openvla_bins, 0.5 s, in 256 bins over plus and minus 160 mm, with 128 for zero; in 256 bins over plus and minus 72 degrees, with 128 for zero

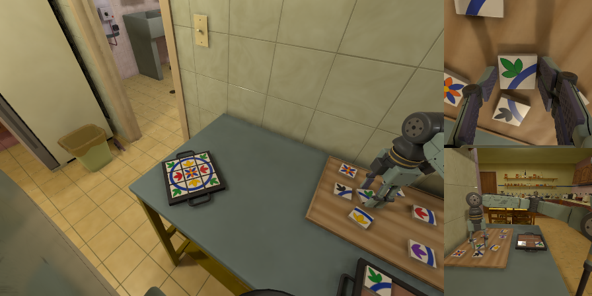R 447 137 580, 0 73 68, -12 68 -73, 55. Base. Head 34 43. Camera 528, 0 -73 -68

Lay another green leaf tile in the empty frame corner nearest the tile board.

128 128 128 128 128 128 80 128 128 128 128 128
